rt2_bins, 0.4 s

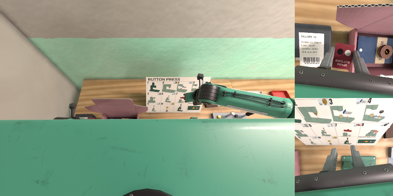R 425 -245 1050, 36 5 -93, 16 -99 1, 32. L 317 360 944, 34 -12 -93, -11 -99 9, 43. Base. Camera 114 0 1696, 43 0 -90, 0 -100 0

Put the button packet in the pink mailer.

0 128 128 128 128 128 128 180 115 58 128 140 133 140 163 128 128 128
